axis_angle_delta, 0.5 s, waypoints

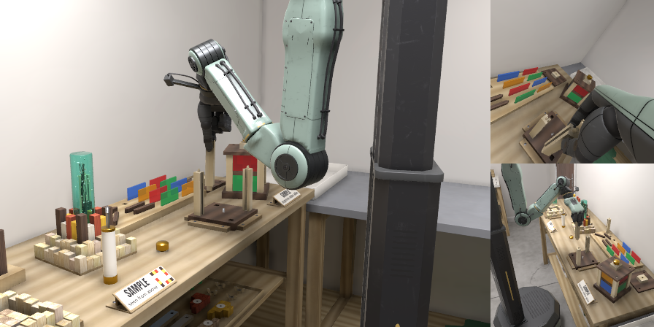R 350 -255 219, 2 -2 -100, 0 -100 2, 7, tips 19 36 148, 22 71 150, 8 54 76, -13 52 67. Base. Camera -4 1083 467, 19 -96 -21, -98 -19 1

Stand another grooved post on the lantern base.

position: -5.1 -2.2 -6.7; rotation: -0.02 0.05 -1.00 16.5; gripper: 0.0; thumb: 0.1 1.2 -0.3; index: 0.2 -1.2 -0.4; middle: 0.0 0.0 0.0; ring: 0.0 0.0 0.0
base: 0.0 0.0 0.0
